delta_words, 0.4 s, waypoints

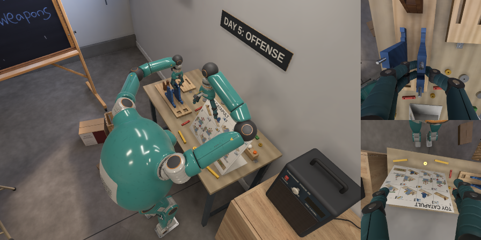R 126 799 788, 0 100 0, -63 0 78, 126, tips 0 -75 146, 12 74 147, -12 74 147. L -31 1060 1277, -3 100 -1, 89 3 46, 7, tips 0 13 145, 12 -11 147, -12 -11 146. Base. Camera 1204, 0 75 66, 100 1 0

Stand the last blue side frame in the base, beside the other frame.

R right 1 tipaway 0 L down 12 tipaway 0 close 7t500468479i500530483m500529484 B500500500
